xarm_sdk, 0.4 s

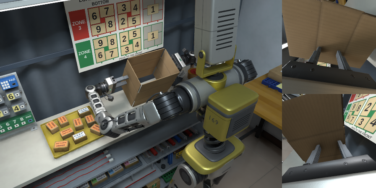R 506 -121 196, 12 99 -10, 87 -5 49, 56. L 520 151 194, -2 -100 1, 49 -2 -87, 50. Base. Camera -469 646 890, 69 -42 -59, -54 -84 -3
right.set_servo_cartesian([506.1, -121.1, 195.7, 101.9, -59.6, 163.0])
right.set_gripper_position(433)
left.set_servo_cartesian([519.7, 151.0, 194.4, -89.2, 29.5, 179.4])
left.set_gripper_position(388)
base.move(0.0, 0.0, 0.0)

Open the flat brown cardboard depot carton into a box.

right.set_servo_cartesian([519.7, -115.7, 167.3, 142.4, -81.0, 124.9])
left.set_servo_cartesian([535.7, 147.3, 165.5, -89.5, 5.4, 183.8])
left.set_gripper_position(387)
